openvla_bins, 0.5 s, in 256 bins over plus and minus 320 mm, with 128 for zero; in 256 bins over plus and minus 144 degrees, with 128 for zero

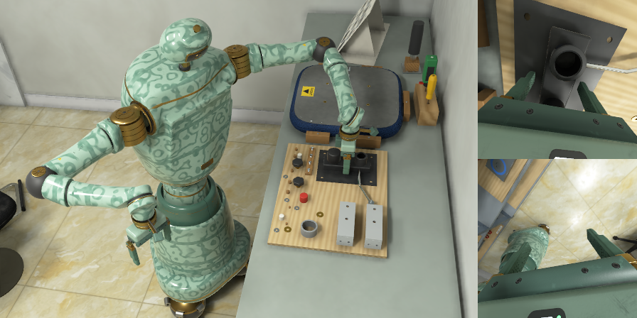R -257 266 1627, 5 74 66, -69 51 -51, 110. L 387 11 1966, 6 75 66, -19 66 -73, 84. Base. Camera 1367, -6 -75 -66

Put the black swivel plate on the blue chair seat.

128 128 128 128 128 128 255 128 129 130 128 128 128 102 128 128 128
